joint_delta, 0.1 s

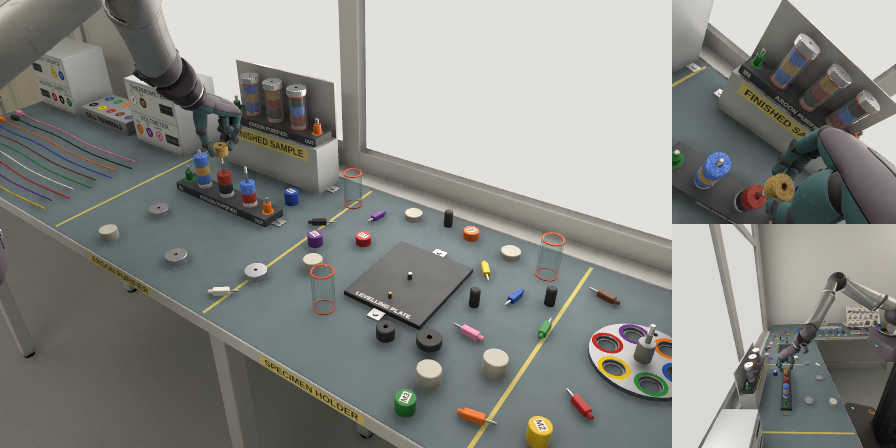R joints 11 63 49 95 71 -37 -93, 603 222 135, 0 0 -100, 98 22 0, 22, tips 15 28 124, 24 64 125, 6 66 125, -10 43 56, -22 42 51. Torso joints 784. Base. Camera 103 -806 665, 51 66 -55, 78 -63 -4

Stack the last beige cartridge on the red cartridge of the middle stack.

R496506497498491499507485t501513497i499493498m500493498r500500500l500500500 B500500500
